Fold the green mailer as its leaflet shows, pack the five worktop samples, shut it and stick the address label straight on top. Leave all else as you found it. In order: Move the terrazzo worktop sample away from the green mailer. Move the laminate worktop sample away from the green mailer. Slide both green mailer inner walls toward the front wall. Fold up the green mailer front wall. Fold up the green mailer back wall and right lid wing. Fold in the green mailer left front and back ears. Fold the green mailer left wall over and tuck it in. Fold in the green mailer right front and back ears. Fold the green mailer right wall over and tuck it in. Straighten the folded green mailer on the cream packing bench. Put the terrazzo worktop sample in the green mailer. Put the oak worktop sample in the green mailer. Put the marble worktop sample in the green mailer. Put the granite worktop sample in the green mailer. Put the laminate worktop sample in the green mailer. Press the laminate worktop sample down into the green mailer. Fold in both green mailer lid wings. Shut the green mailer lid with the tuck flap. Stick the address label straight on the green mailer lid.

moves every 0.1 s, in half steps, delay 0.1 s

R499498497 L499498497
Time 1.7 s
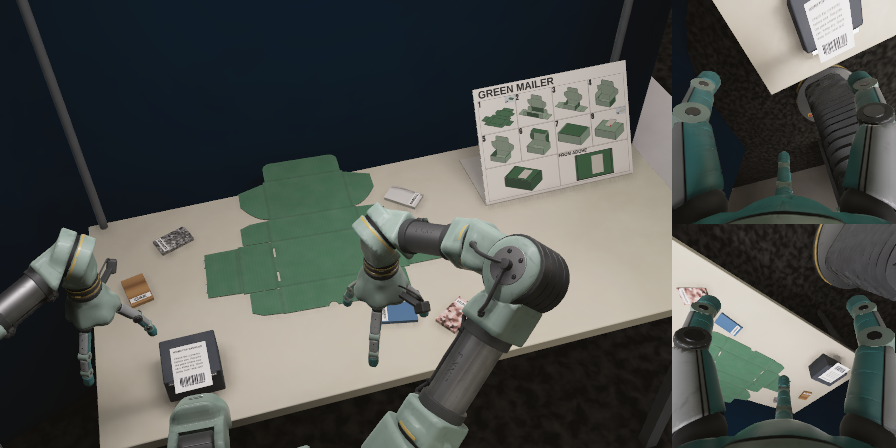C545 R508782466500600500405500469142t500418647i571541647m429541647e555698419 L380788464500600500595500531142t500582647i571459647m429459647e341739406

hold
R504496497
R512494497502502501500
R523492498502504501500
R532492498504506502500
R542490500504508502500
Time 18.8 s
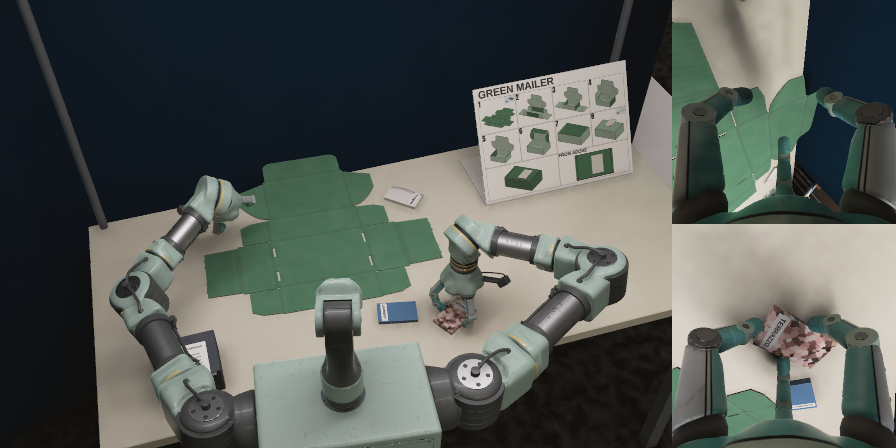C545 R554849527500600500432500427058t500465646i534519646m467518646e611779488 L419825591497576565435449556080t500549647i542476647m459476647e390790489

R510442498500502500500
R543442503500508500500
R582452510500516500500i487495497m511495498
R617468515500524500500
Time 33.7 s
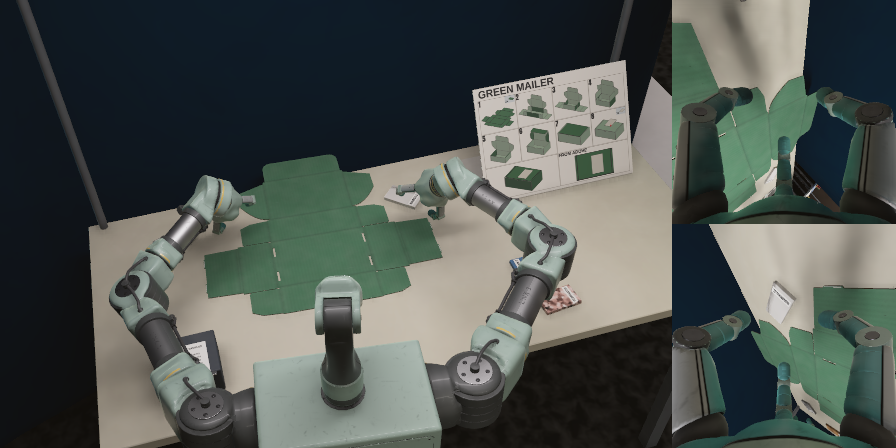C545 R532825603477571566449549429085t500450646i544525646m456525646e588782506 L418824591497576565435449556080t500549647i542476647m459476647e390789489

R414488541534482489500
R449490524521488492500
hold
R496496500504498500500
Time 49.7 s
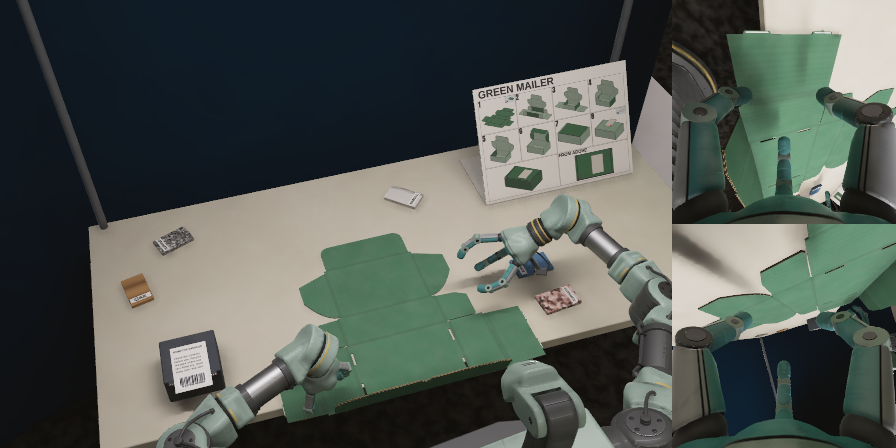C545 R563829539419558489465439429081t500452647i542525646m458524646e641796481 L475839473496594534428474564080t500549647i542476647m459476647e427790404

hold
hold
R495520497495500502500t500495500i504502500m496503500 L505514489
R488542497488502503500t500492500i507504500m493504500 L510530483
R484558497483502503500 L510538483
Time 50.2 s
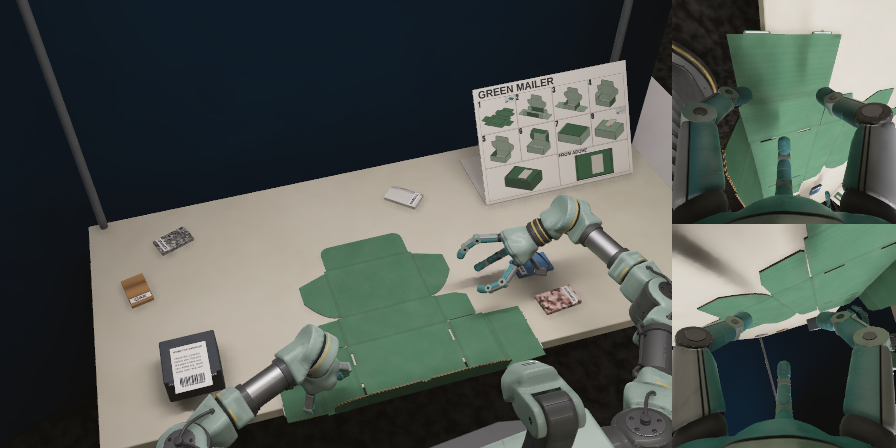C545 R562830539419558489466438430084t500450647i543525646m457525647e640798481 L475841472496594534428474564080t500549647i542476647m459476647e427791404

R486554498483504503500i504502500 L507532490
R490536498 L503526495
R493516497495502502500t500499500 L501520498
R477502489500498500500 Li500499500
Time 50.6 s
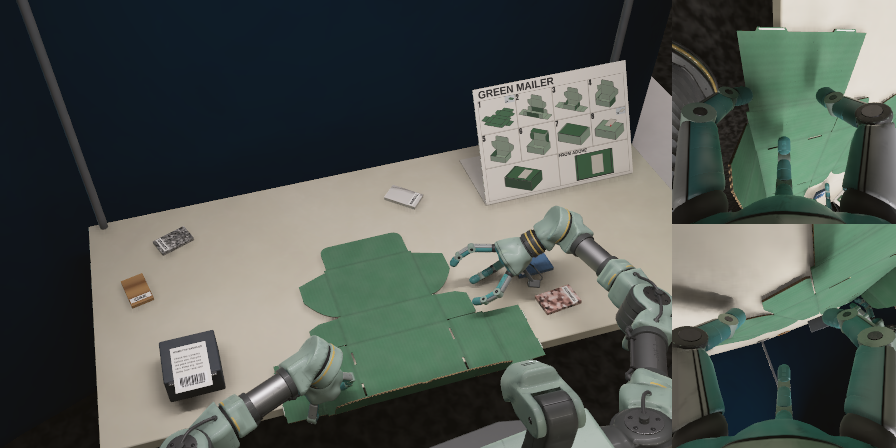C545 R560839539418555485466431436096t500444647i548528646m452528647e635801482 L476846471496594534428474564080t500549647i542477647m459476647e427794403

R458498482502496501500 L499508497
R439496475503494499500
R432496475503494499500 Li500498500
R429496473503492499500
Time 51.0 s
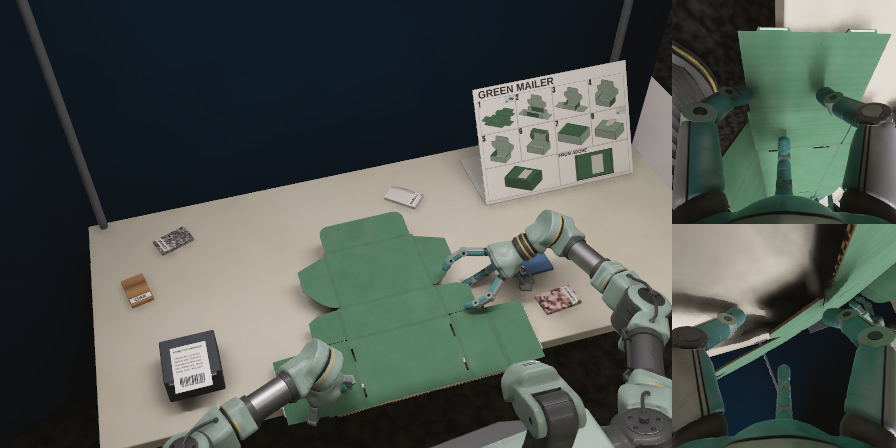C545 R551839535418555483467432435096t500444647i548528646m451528646e632802483 L476848471496594534428474564080t500549647i541477647m459476647e427795403

R431496474504492500500 Li501497500
R433494473
R443494475503494499500
R462496482 Li501496500
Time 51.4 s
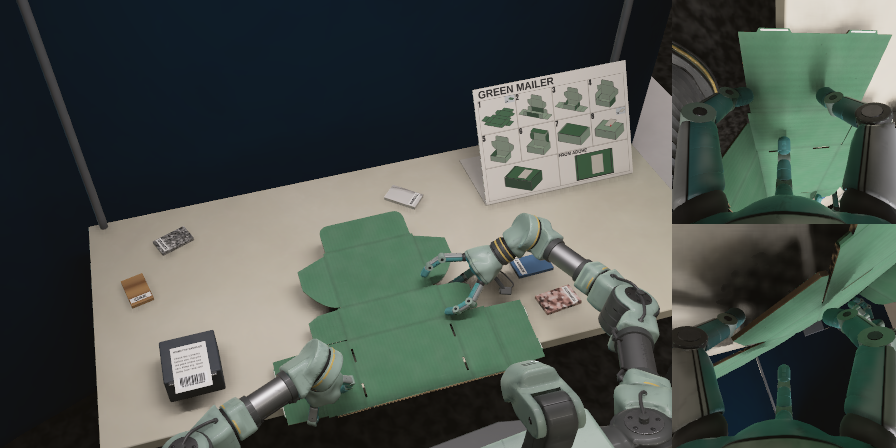C545 R541839532419556481470433432096t500444647i548528646m451528646e627803484 L476848471496594534428474565080t500549647i541477646m459476647e427795403

R480496491
Li502496500
hold
hold
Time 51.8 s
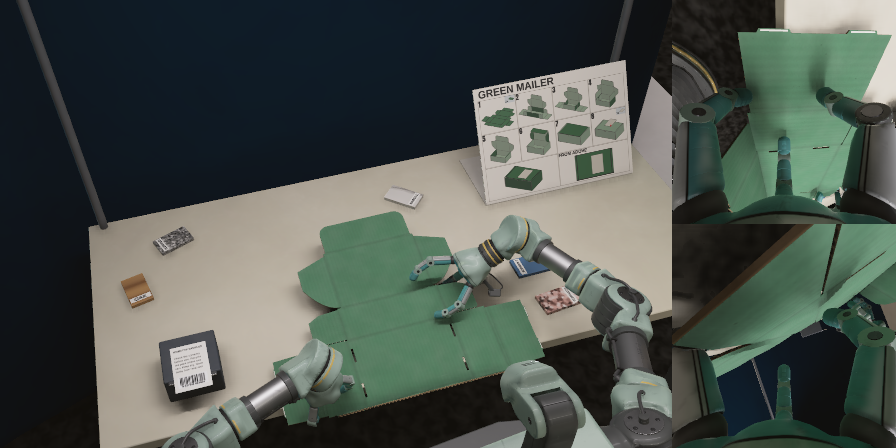C545 R537839531420556480470433432096t500444647i548528646m451528646e625803484 L476848471496594534428474565080t500549647i541476646m459476647e427795403

L498480513
L501462525498500499500
L529456541490500498500
L566468547479500497500i500501501
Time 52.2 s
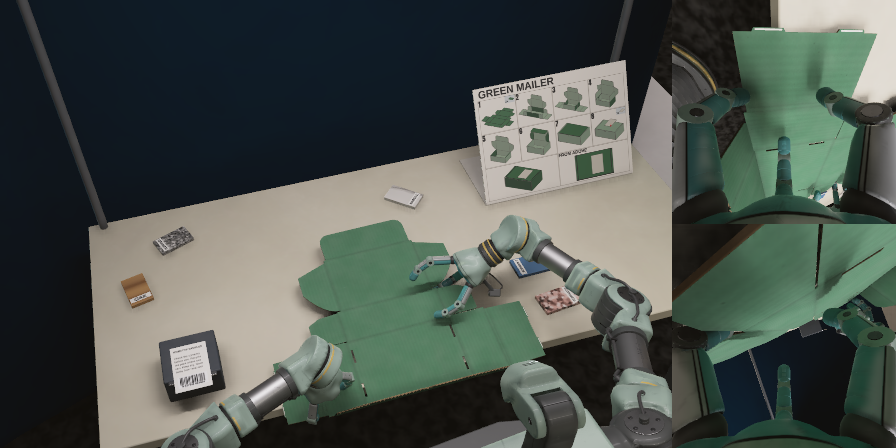C545 R537839531420556480470433432096t500443647i548528646m451528646e625803484 L476844473496594533428474565082t500549647i543473646m459476647e429792407

L604486547470500497500i499502501
L624500546466500497500i499503500
L632508543464500496500
R502496496 L628512538467500495500
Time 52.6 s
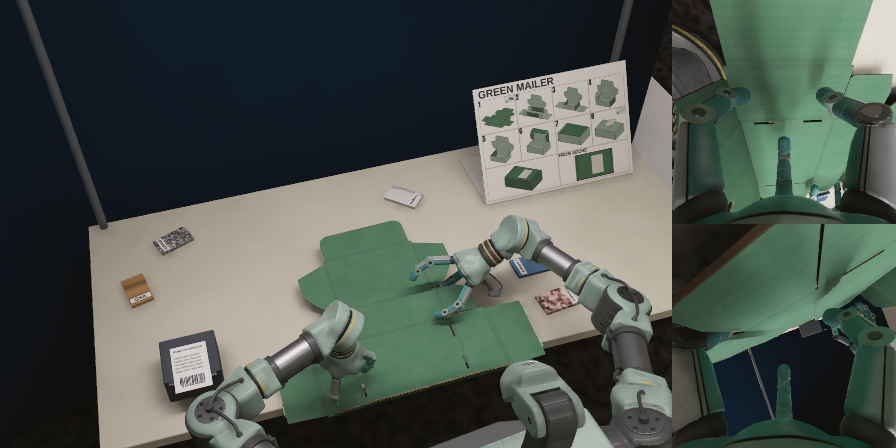C545 R537839531420556480470433432096t500443647i548528646m451528646e625803484 L493843481498599516428487568081t500549647i542475647m459476647e445789427

L599520529473500496500
L567530518483500499500
Rt500501500 L533536509492500498500
R499496493503500499500 L513534502
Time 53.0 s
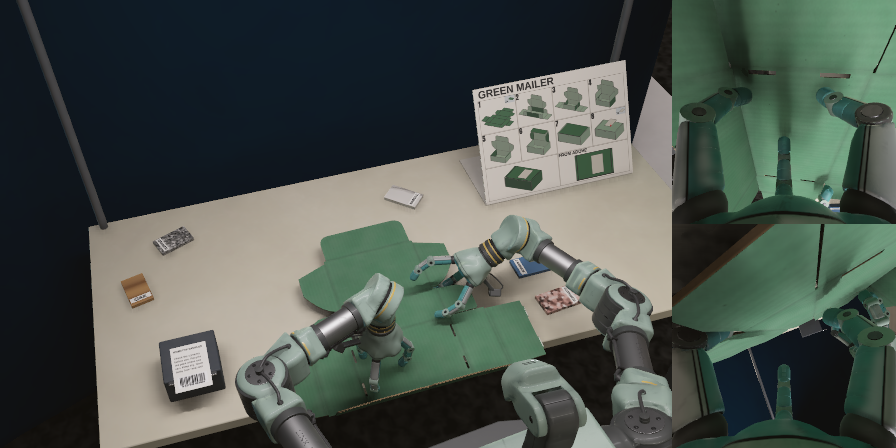C545 R538839531420556480471433432097t500443647i548528646m451528646e626803484 L510847486500600501428499569080t500549647i542476647m459476647e459790437

R496486480512494499500 L503524499m499499500
R494478466521488499500 L500520496t500499500
R495470455525488499500t500504500
R494468448525492499500t500506500 Lm497499501
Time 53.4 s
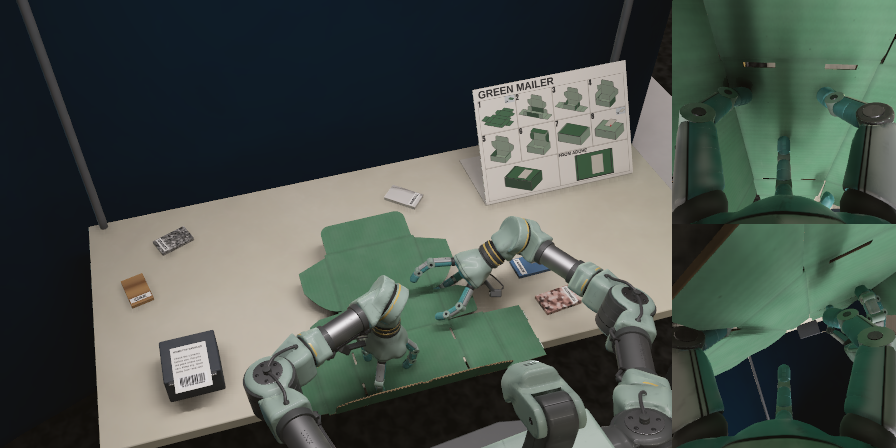C545 R538838528421558481472438426100t500438646i548528646m451528646e630802483 L510849486500600502427499568080t500549647i542476646m460476646e459791437

R493470444522496500500t500509501 Lt500498500m496499501
R493476439522496500500t500511501
R493486435526496501500t500512501 Li498499501m494498501
R495496436532498502500t500512501 Lt500498500
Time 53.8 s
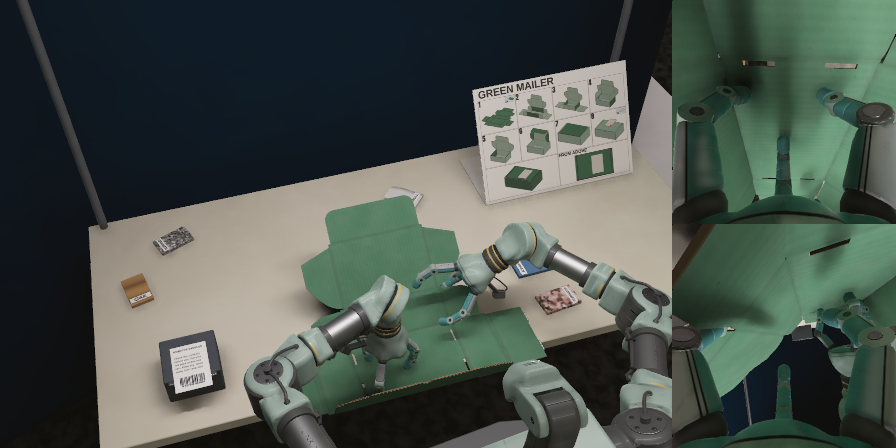C545 R538834520422561489473451417099t500440646i548528646m451528646e639802481 L511849486500600501427499569080t500549646i544476646m461476646e459791437

R500504445540500504500t500510501 Li497499501m493499501
R501512452546500506500 Lm492499501
R500518462548500507500
R499522469549500508500t500504500 Li496499501m491499502
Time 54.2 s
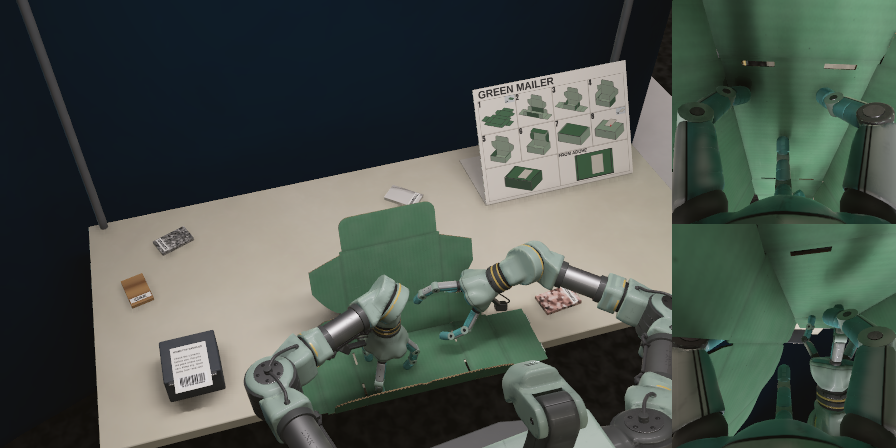C545 R538835513420560503474471408094t500447647i548528646m451528646e648804476 L511849486500600501428500569080t500548646i543476646m461476646e459791437

R500526478549500508500
R498532481549500510500t500501500 Lt500499501
R498536486544502510500 Lm492499501
R499536488538502509500t500499500 Lt500501500i497499501m492499501
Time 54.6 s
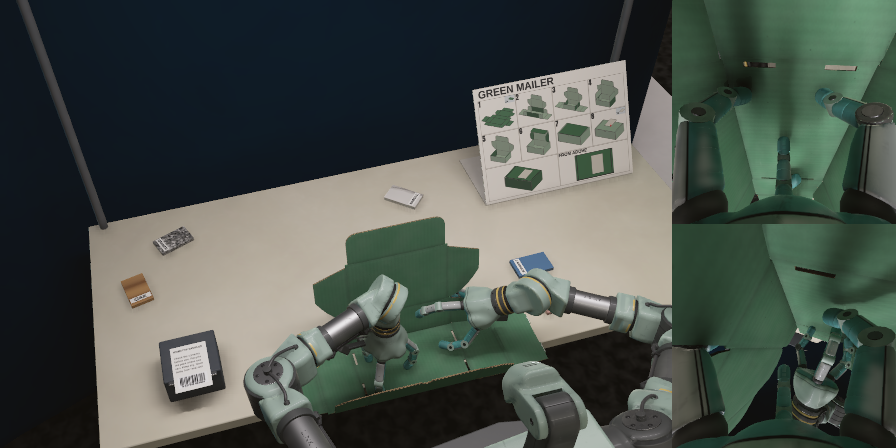C545 R538838510418553520475499403094t500447647i548528646m451528646e652809471 L510849486501600500428501569080t500547647i542476646m459476647e459791437

R500532491523502507500t500500501
Rt500500501i505500501 Lm492498501
Rt500500501i509501500 L500516500
Ri512501500
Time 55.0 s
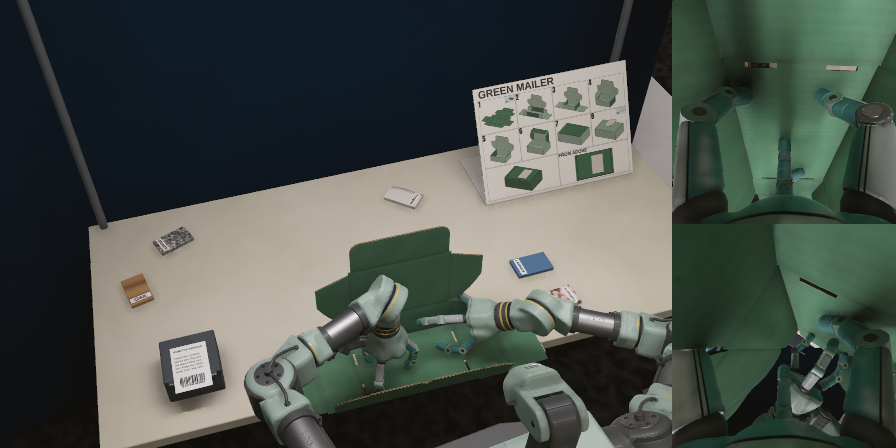C545 R539840509416547528475512404091t500445647i540528647m451528646e654812469 L510849486501600500428501569080t500548647i542477646m458477647e460791437

Ri514502500 Li498497501m492497500
Rt500501500i515502500
R495524502498502504500i517502499 L499516502
R493524506496502503500i518502499 L497516505
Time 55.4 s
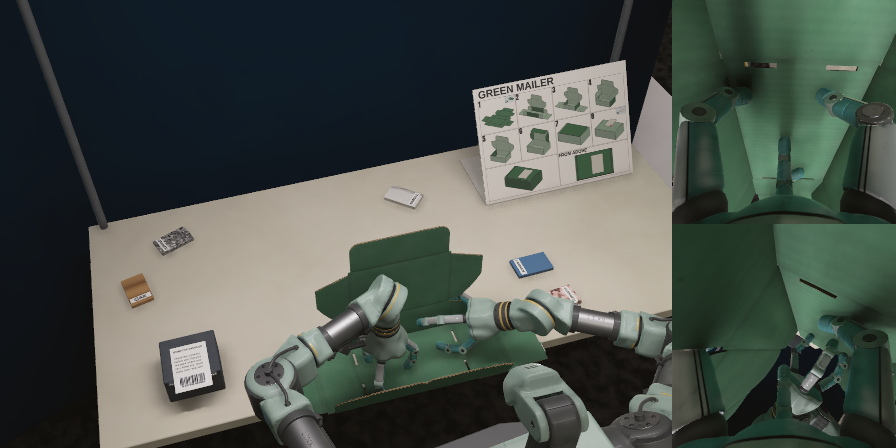C545 R539840510417548528475512404092t500444647i540529647m451528646e654811469 L510849486501600499428501569082t500548647i542477646m456476647e460791438

R492524512494502504500i520502499 L497516512m495498501
R490524515492502503500t500501500i521502499 L495516515i497497501
R491526518492502503500i521501499 L494516517m496499501
R491528518493502501500i523498498 L492516516t500499500i497500500m497501500
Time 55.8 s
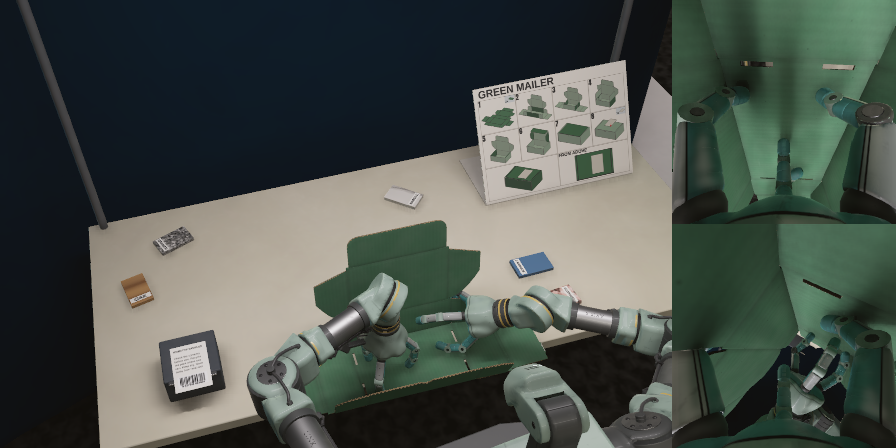C545 R538840511417549526475508404094t500443647i542532646m451528646e652810471 L510849487501600499428501569085t500548646i545473647m456473647e461791438

R493528514493502501500i523497498 L493516514t500495500i492506500m505506500
Ri524496498 Lt500490499i484512498m513510498
Rt500502500i524494499 Lt500485497i476517496m521515496
Ri525493499 Lt500490498i480514497m517512497
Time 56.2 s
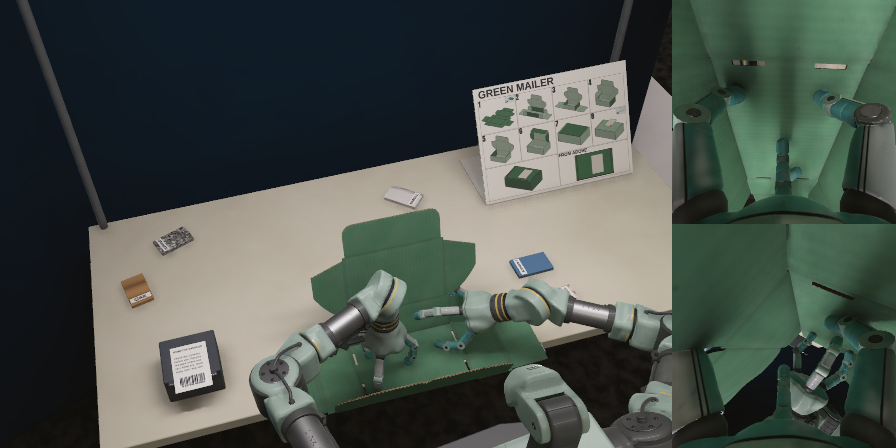C545 R537840513417550524475504403097t500443647i544534646m451528646e651810472 L510849489500600499428501569076t500543646i543474646m462477646e462791439

Rt500503500i525492499 Lt500497500i490507500m505504500
Ri526492498 Lt500505502i502499502m495497502
R497526501i526491498 Lt500508502i508496503m490494503
R499518497i527490498 Li509494502m490494502
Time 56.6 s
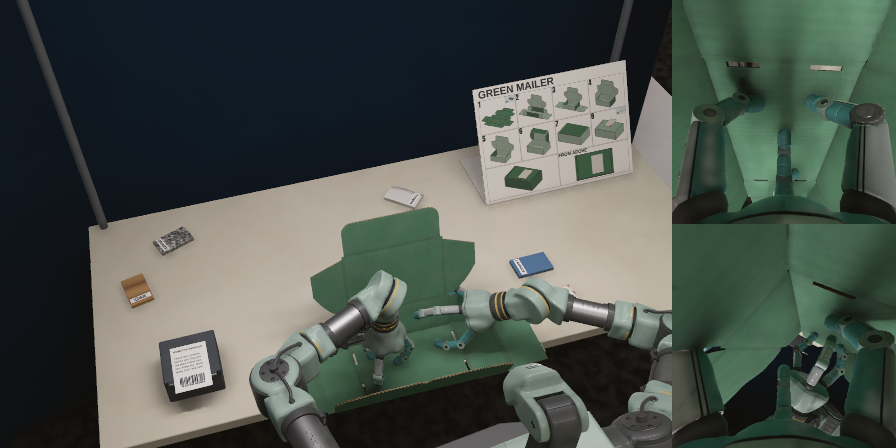C545 R537840513417550523475504403096t500443646i545534646m451528646e651809472 L510849490500600501427499569051t500537645i528484644m472484644e462791439

R501510494i528490497 L498512499498500499500t500508501i510494502m490494502
R503508488i526492497 Lt500507501i510493502m490495502
R505512485i527491496 L497512496i509494502m491495502
R505522485i526492496 Lt500506501i509495502
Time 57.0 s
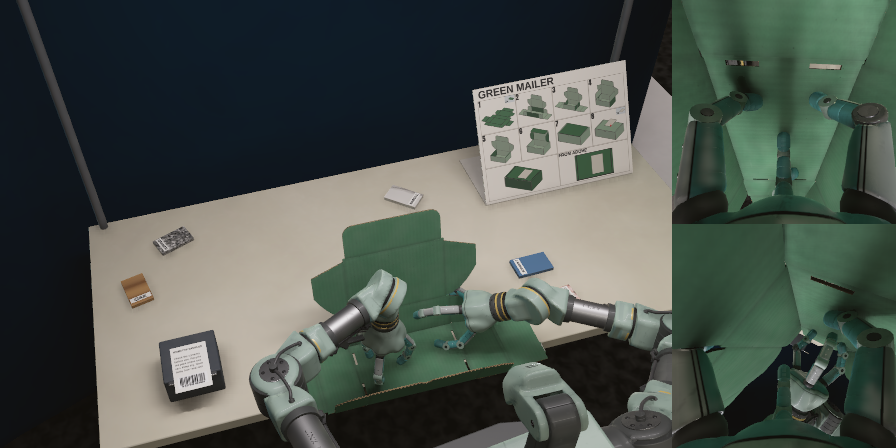C545 R537839512416549524474503403096t500443646i548528647m451528646e652810471 L510849490500600500427500569061t500541645i532481644m468481645e462790439

R505532489 Lt500506501
R503536493 Lm492496502
Ri527498495
Rt500503501i528499495 Li507496502
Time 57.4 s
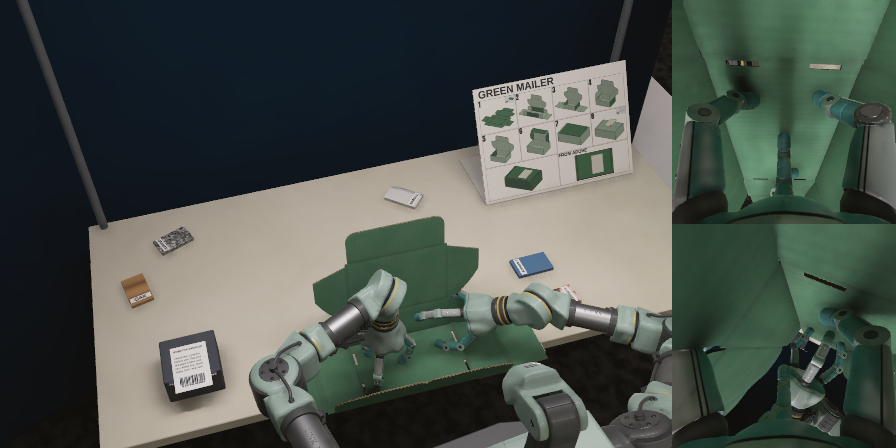C545 R537839511416548525474505403094t500443646i546524647m451528646e652811471 L510849490500600500427500569066t500545646i534481645m466481645e462791439

Ri529500495
Ri530501495
Ri531501495
Ri532502494 L487502494502500496500t500504501i508495502m492495502
L470482488503500488500t500510501i513492502m487492502
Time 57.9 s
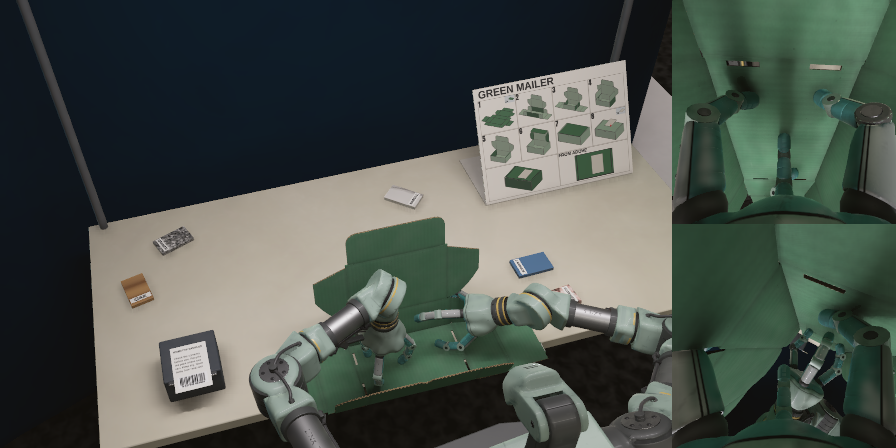C545 R538839511416549525474505403094t500443647i545525647m451528646e652811471 L509849490501600500427500569069t500546646i535480645m465480646e461791439

Ri533503494 L446470479511502472500t500515501i518490502m482490501
Ri534503493 L422466469520502452500t500514500i516491500m485492500
Ri535503493 L407472463526502435500
Rt500503501i535504493 L402478460530502428500i505497499
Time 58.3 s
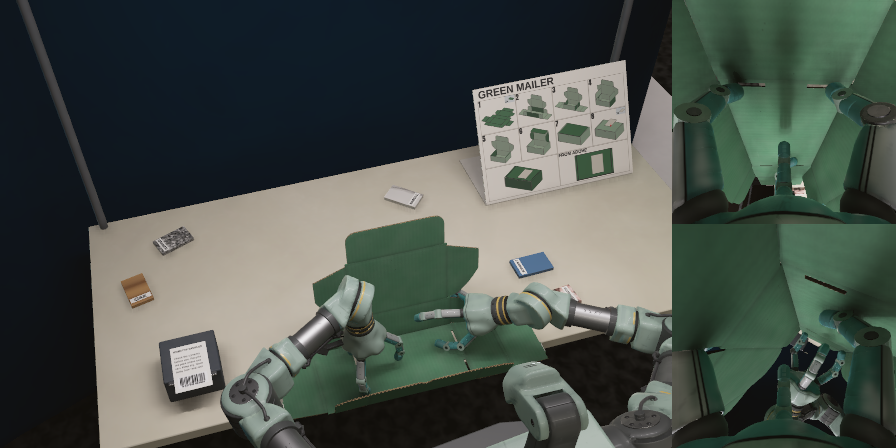C545 R537839511416549525474505403094t500443647i545526647m451528646e652811471 L497844485529595511430513570108t500563647i553469647m446469647e444796424

Ri536504492 L402480460531502426500
Ri536505492 L403482461532502427500
Rt500504500i537505492 L419486446529502434500
L446492421523500451500
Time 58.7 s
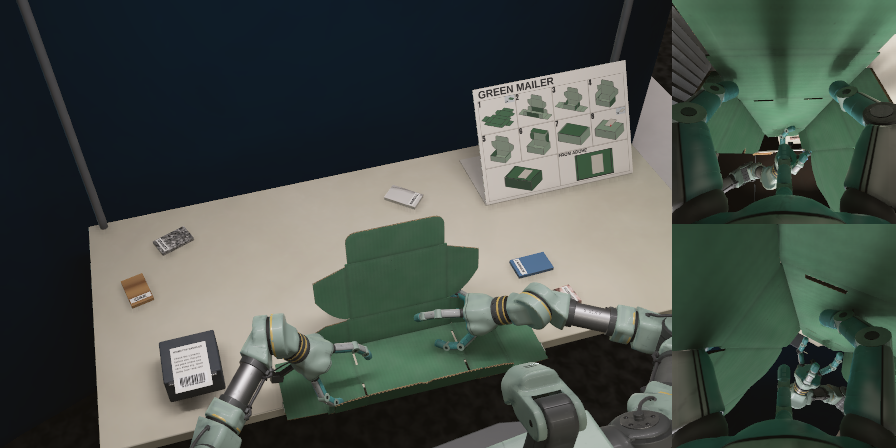C545 R537839511416549525474505404094t500443647i546526647m451528646e652811471 L484841479562575524439527574110t500563647i555468646m445469647e429810399

Ri538506491 L486498407515500469500
L527502411
Ri539507490 L549502444
L553500487
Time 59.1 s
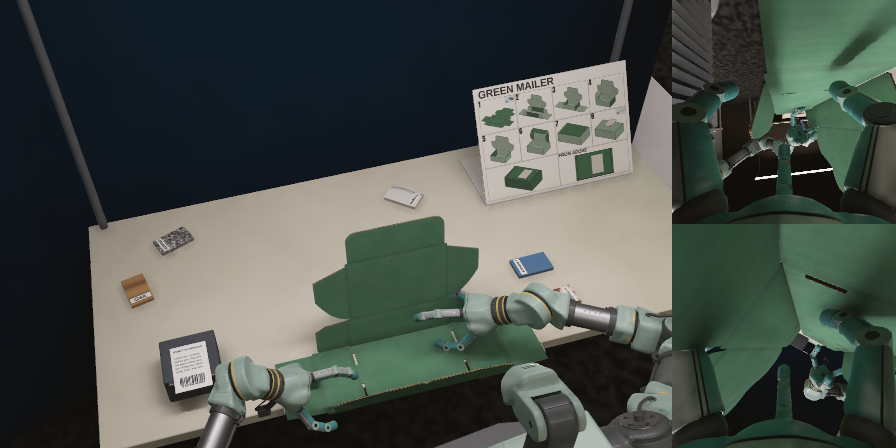C545 R537839511416549525474505404094t500444647i546526647m451528646e652811471 L485841465571564529442529576110t500563647i555468646m445469647e425815381

Ri540508490 L539500525
Rt500502500 L519500544
R504532495499500497500i541508490 L506500554
Ri541509489 L502498561
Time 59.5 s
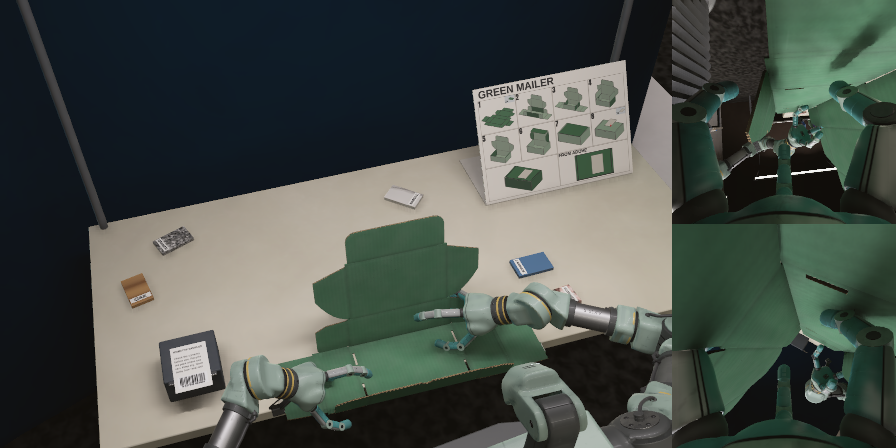C545 R537839511416549525474505404094t500444646i546526646m451528646e652811471 L490841470571564528443530576110t500563647i555468646m445469647e428816388

Rt500501501i542509489 L510498567
L523498573
L545498568
Ri542510489 L567498559
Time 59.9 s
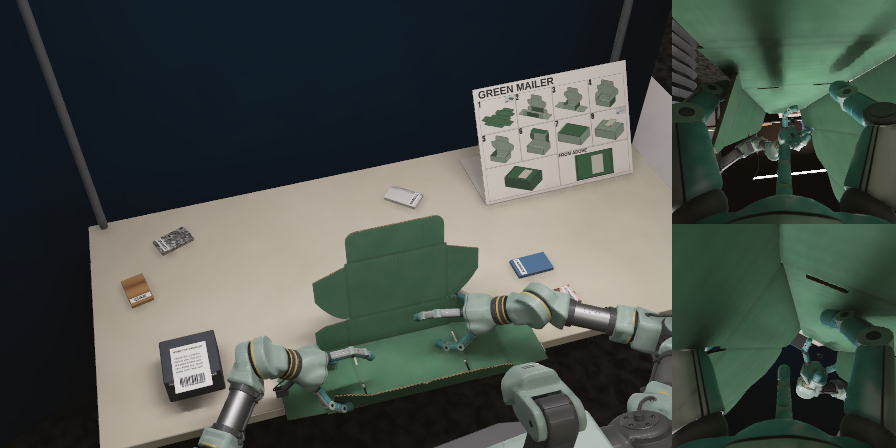C545 R537839511416549525474505404095t500443647i546526646m451528646e652811471 L493841482571564528443530576113t500563647i558466646m445469647e433816399

L588498539i497502501
Ri543510488 L599498520i495502502
L576500503i493502502
L522500486
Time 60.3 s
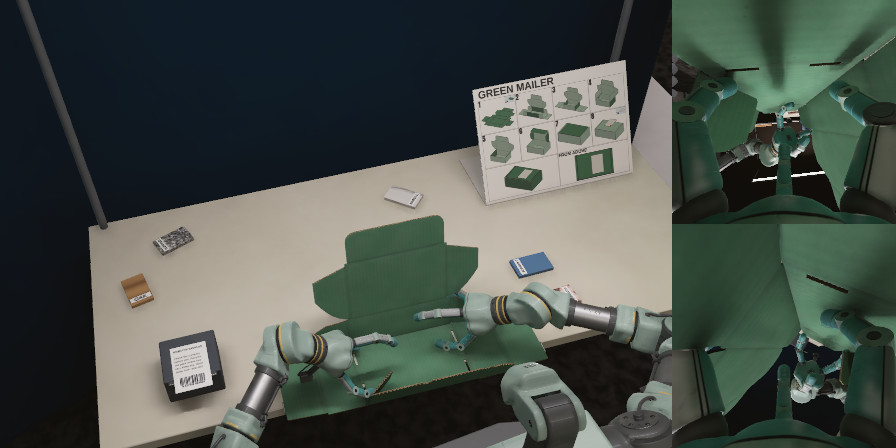C545 R537839511416549525474505403095t500443647i546527646m451528646e652811471 L508841487571565528443530576109t500563647i554471647m445469647e439818407

L454500476i497498501
L403500467i499498500
Rt500503500 L375500465i501497500
Ri543510488 L364498469i502498499
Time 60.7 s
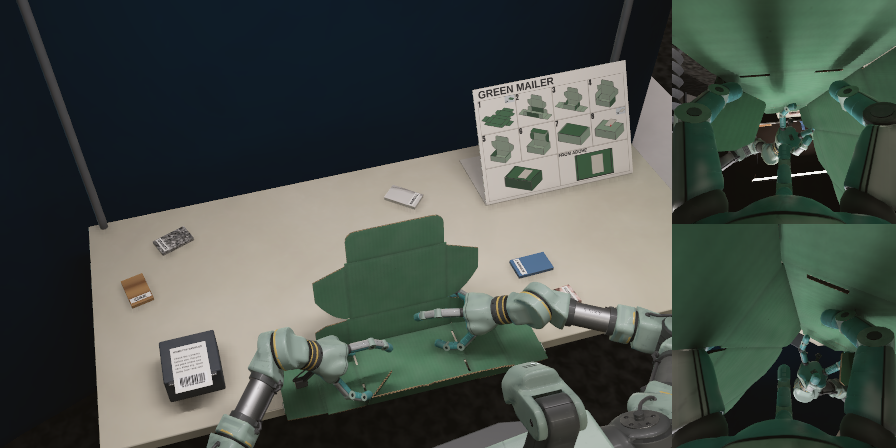C545 R537839511416549525474505403095t500443647i547527646m451528646e652811471 L495841482571564528442530576109t500563647i552469648m445469647e433816400

L377498497i503499499
Rt500502500 L406498544
L458498569
Ri544510488 L520498560
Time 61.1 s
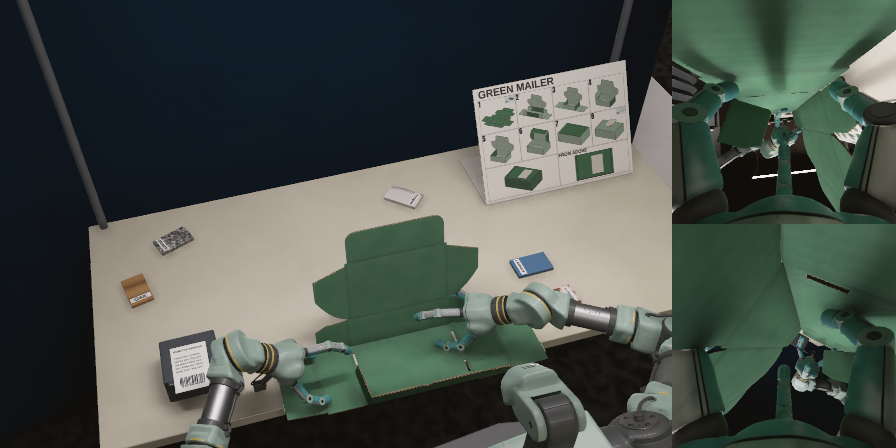C545 R537839511416549525474505403094t500444647i546527646m451528646e652811471 L478841488572564528443530576111t500563647i555468647m445469647e431811400

Rt500501500 L550498526
Ri544510487 L549498490e509520500
L537498464
Rt500501500 L537498454
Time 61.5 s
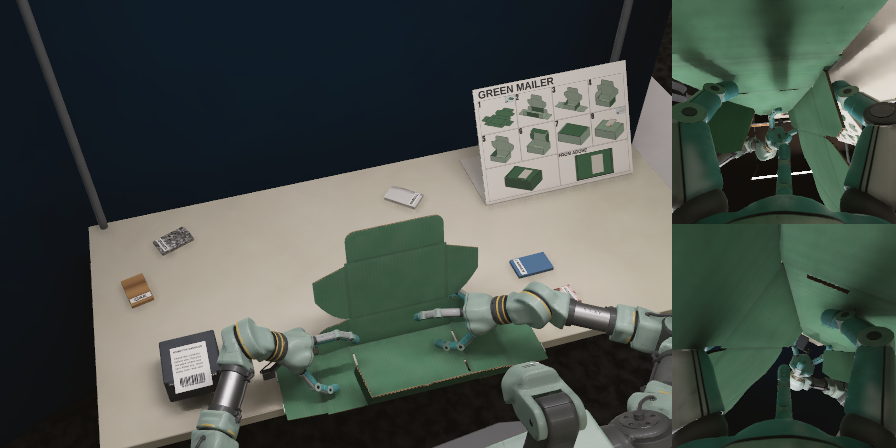C545 R537839511416549525474505403095t500444646i547527646m451528646e652811471 L485841487571564529442530576111t500564647i555468647m445469647e433814402

Ri544511487 L551498458
L572500470
L587500490
L594498511t500498500
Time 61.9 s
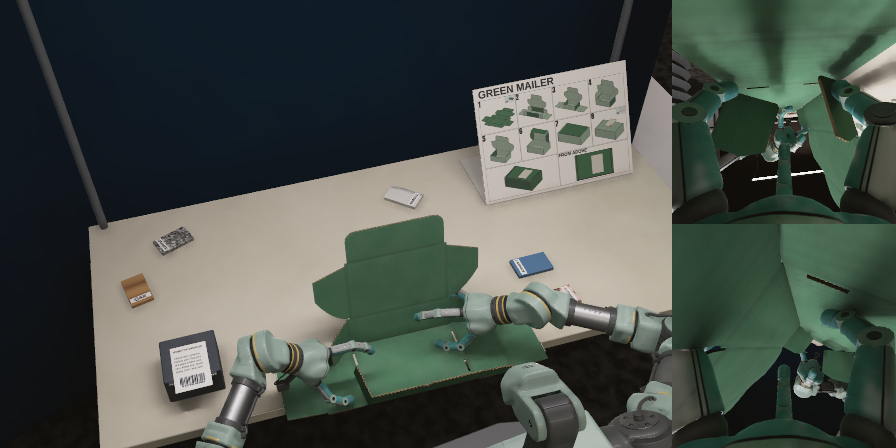C545 R537839511416549525474505403095t500444646i547527646m451528646e652811471 L495841482571564529442530576112t500565647i555468647m445469647e433817400

L590498529
L580498542
R503534495 L563500541i496498501
L534500527i498498500
